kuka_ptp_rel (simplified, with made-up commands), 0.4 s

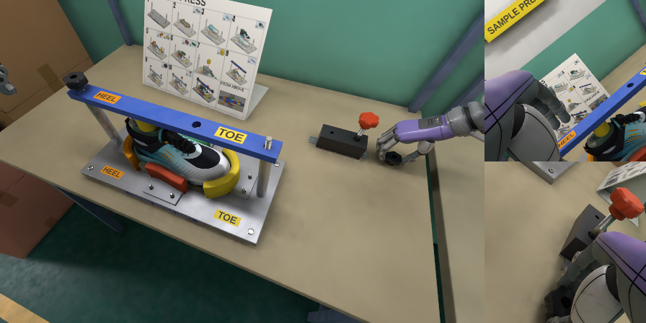R joints 100 64 -97 62 135 -60 -90, 511 -397 22, 0 0 -100, 38 93 0, 33, tips 15 21 124, 21 70 126, 4 70 125, -12 64 122. L joints 145 111 -93 133 110 -58 -12, 368 309 317, 28 -19 -94, -77 54 -34, 50, tips 15 -14 124, 21 -79 125, 4 -80 125, -12 -80 122. Torso joints 420. Base. Head 0 54. Camera 163 0 491, 58 0 -81, 0 -100 0

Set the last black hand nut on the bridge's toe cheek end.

R: PTP_REL {A1 0.59, A2 0.49, A3 0.07, A4 0.72, A5 -0.45, A6 -0.29, A7 0.67}
R: GRIP(18.4)
R: SET_thumb({thumb_x 0.0, thumb_y 2.8, thumb_z -0.9})
R: SET_index({index_x 0.1, index_y -1.1, index_z 0.0})
R: SET_middle({middle_x -0.6, middle_y -1.1, middle_z 0.2})
L: GRIP(50.8)
